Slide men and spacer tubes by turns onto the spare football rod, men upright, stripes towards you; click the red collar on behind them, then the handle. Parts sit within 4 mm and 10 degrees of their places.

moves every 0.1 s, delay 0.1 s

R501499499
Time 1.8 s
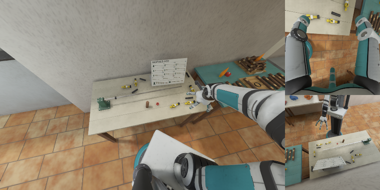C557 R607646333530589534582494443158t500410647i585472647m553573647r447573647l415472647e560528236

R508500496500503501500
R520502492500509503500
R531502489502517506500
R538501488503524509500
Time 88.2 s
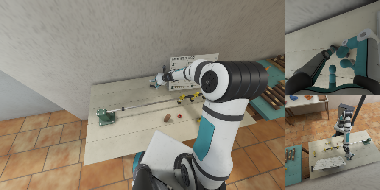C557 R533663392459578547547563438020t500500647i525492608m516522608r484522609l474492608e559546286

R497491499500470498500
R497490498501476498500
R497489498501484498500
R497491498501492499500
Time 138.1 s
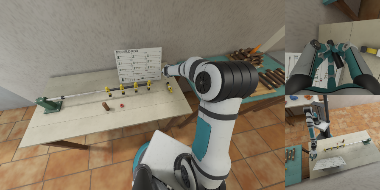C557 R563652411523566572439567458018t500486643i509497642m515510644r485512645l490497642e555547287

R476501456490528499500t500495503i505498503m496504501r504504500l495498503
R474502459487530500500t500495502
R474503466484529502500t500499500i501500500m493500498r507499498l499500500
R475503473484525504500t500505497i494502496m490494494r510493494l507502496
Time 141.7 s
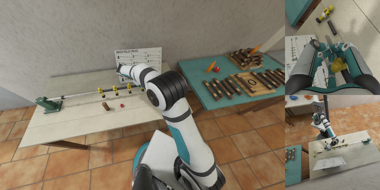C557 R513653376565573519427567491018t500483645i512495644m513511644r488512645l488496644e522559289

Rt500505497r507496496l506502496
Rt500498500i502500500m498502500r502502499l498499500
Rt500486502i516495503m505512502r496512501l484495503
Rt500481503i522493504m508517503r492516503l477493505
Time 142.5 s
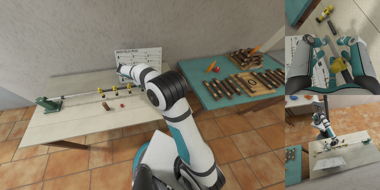C557 R513654376565574519427567491051t500467646i530490646m520527647r480527647l470490647e522559289

R502495499i501500500m499499500r501499500
R507485500502501501500
R514473501503499501500
R522462502504492500500
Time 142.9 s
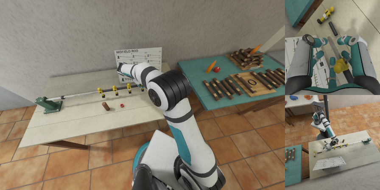C557 R515650376565574520426567493052t500466647i532489646m520528647r480528647l468490647e523558288

R525458503505483497500
R524462503504475494500
R521471503502470491500
R517479503501467490500
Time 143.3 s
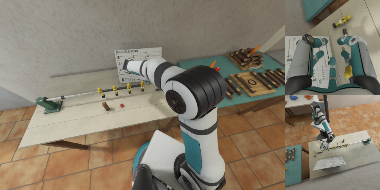C557 R525634379560569541434572476052t500466647i532490646m520528647r480528647l468490647e532545277

R515484503500467490500
R513489503499467490500
R512493504498467490500
R509497504498467491500
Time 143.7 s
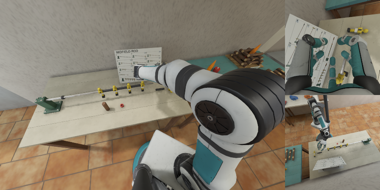C557 R530628382543561566464579450052t500466647i532490646m520528647r480528647l468490647e542536265

R507501504497468492500
R506503504497467492500
R504505504496467493500
R503506503496467494500
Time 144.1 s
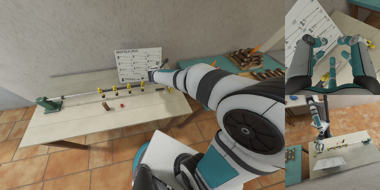C557 R532629385515561578503578438052t500466647i532490646m520528647r480528647l468490647e550532257

R502506504496467494500
R501507504495466495500
R501507505495466496500
R501507505495466497500
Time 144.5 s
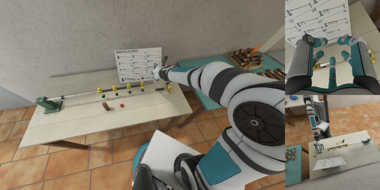C557 R531633386483567573539572443052t500466647i532490646m520528647r480528647l468490647e554532258

R500506506495466498500
R500504506495466498500
R500503505495467498500
R501502505496469498500
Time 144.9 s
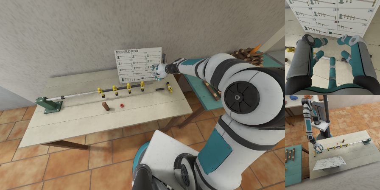C557 R530636388454573551566566465052t500466647i532490646m520528647r480528647l468490647e558535268

R502500505497474498500
R503498505498482499500
R504496504499489499500
R503497502500495500500
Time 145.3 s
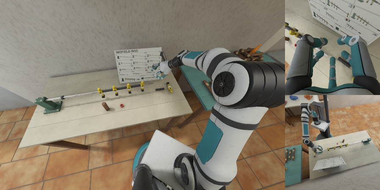C557 R531636390443576530576563486052t500466647i532490646m520528647r480528647l468490647e561542279

hold
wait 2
Rt500495502i507498502m503503502r497503502l493498502
Rt500480505i529491505m512516504r488516504l474492504
Rt500464504i557482498m521528503r479528503l446482499
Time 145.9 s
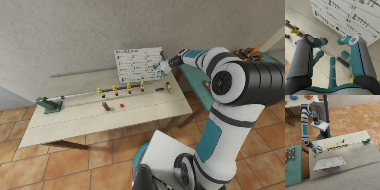C557 R531636391442576529577563488053t500466647i533489647m520528647r480528647l467489647e562543281

Rt500452499i564479488m528538499r472538499l429477483
Rt500464496i549484483m521530497l444481479
Rt500478496m515521496r485521496
Rt500490497i513496491l488496490
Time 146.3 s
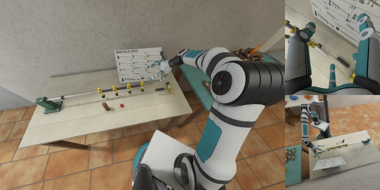C557 R531636391442576529577563488143t500419649i596469642m546563650r454563650l400467640e562543281

Ri510497492m503504498
Rt500501499m500500499r500500499l494498495
R501500498t500510500i505498496m498497500r503496500
R501501498t500513500m496494500r505494500
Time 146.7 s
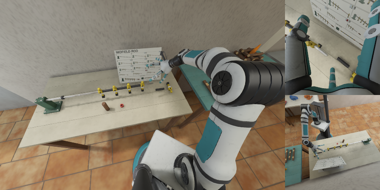C557 R531636391442576529577563488158t500409647i609465632m553573647r447573647l391464632e562543281

R502503497t500512500m494492500r505493500
R502504497t500508499m494492499r506492499
R503505497t500506499m494492499r506492499
R503505498t500504500m494492500r506492500
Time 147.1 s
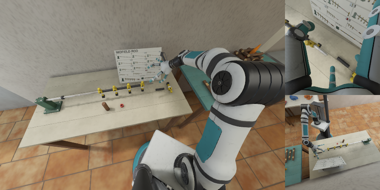C557 R532637390442576529577563488140t500424647i612464630m546564647r453564647l387463629e562543281

R503506497500499500500t500504500m494491500r506492500
R504507497499498500500t500505500m493491500r506491500
R504508497499497500500t500507500m493491500r507491500
R505508498499496499500t500507500m493491500r507491500
